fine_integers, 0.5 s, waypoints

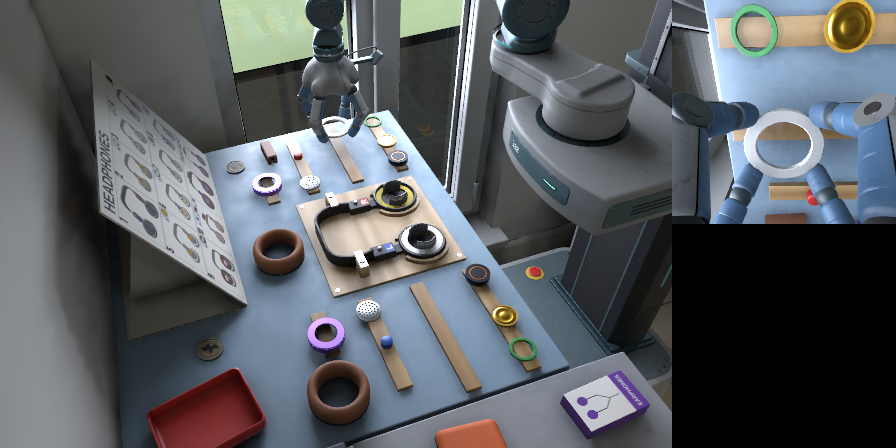R 432 -289 37, 0 -1 -100, 72 69 0, 66, tips 0 -43 157, 43 0 157, 0 43 157, -43 0 157. Camera 716 716 768, -19 -69 -70, -95 31 -5
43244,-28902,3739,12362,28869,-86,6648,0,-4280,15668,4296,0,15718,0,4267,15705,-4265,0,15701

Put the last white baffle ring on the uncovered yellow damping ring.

41695,-20851,6994,12520,28784,-79,5206,0,-3724,15546,3198,0,15458,0,3092,15446,-3249,0,15456
